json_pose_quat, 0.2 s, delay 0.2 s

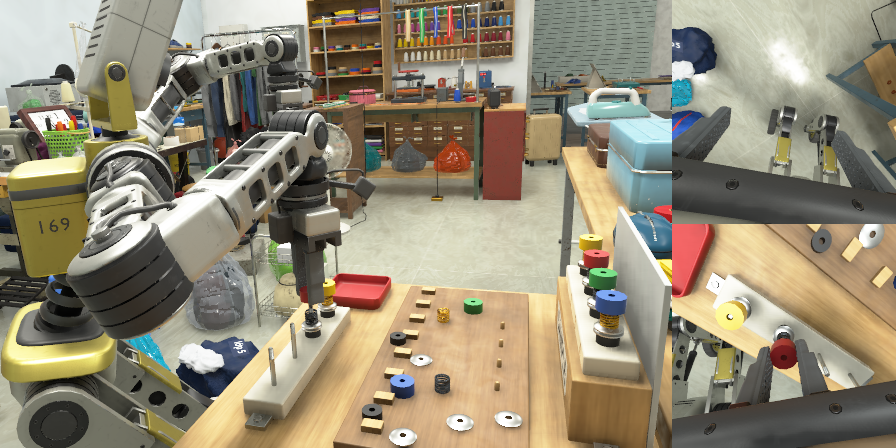R 248 -354 88, 0 0 -100, 12 -99 0, 26. L 404 199 212, 0 0 -100, 0 -100 0, 110. Base. Camera 32 -1014 377, 35 89 -27, 92 -38 -6
{"right": {"position": [0.248, -0.354, 0.088], "rotation": [0.001, 0.998, 0.060, -0.001], "gripper": 0.026}, "left": {"position": [0.404, 0.199, 0.212], "rotation": [0.001, 1.000, 0.000, 0.000], "gripper": 0.110}, "base": [0.000, 0.000, 0.000]}

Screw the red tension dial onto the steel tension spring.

{"right": {"position": [0.248, -0.354, 0.081], "gripper": 0.000}}
